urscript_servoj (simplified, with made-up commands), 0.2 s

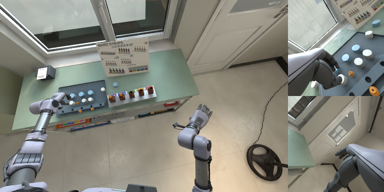R joints -26 7 135 139 58 -140, 390 -304 244, 37 -38 -85, 75 -42 52, 96, tips 15 -12 123, 26 105 124, 5 106 125, -16 106 122, -40 102 103. L joints -1 45 69 55 -38 -12, 430 621 102, 0 0 -100, -99 -13 0, 24, tips 15 -27 124, 22 -66 125, 5 -66 125, -11 -40 66, -27 -37 59. Torso joints 609. Base. Camera 216 6 916, 36 4 -93, 10 -99 0
right: servoj([-0.4479, 0.1261, 2.3530, 2.4306, 1.0056, -2.4361])
right: rq_move(0)
right: set_thumb([0.015, -0.012, 0.123])
right: set_index([0.026, 0.105, 0.124])
right: set_middle([0.005, 0.106, 0.125])
right: set_ring([-0.016, 0.106, 0.122])
right: set_little([-0.040, 0.102, 0.103])
left: servoj([-0.0203, 0.7877, 1.2105, 0.9649, -0.6599, -0.2171])
left: rq_move(193)
left: set_thumb([0.015, -0.027, 0.124])
left: set_index([0.022, -0.066, 0.125])
left: set_middle([0.005, -0.066, 0.125])
left: set_ring([-0.011, -0.040, 0.066])
left: set_little([-0.027, -0.037, 0.059])
set_torso([0.609])
set_base([0.000, 0.000, 0.0000])

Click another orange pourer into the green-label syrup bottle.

right: servoj([-0.4475, 0.1275, 2.3532, 2.4312, 1.0066, -2.4357])
left: servoj([-0.0125, 0.7753, 1.2025, 0.9545, -0.6593, -0.2216])
left: set_thumb([0.015, -0.028, 0.124])
left: set_middle([0.005, -0.065, 0.126])
set_base([0.000, 0.000, -0.0001])
